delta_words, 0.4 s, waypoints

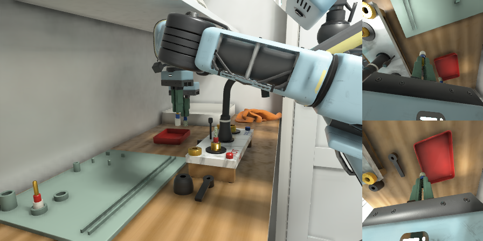R 9 181 973, 1 100 0, -92 1 39, 7. L -16 133 804, -1 100 -1, -61 0 79, 7. Base. Camera 287, -1 21 98, 100 3 0

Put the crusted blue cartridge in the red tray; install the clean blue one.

R left 22 down 12 away 20 tipaway 0 close 7 L right 100 up 10 away 20 tipaway 1 ccw 12 close 6 B500500500
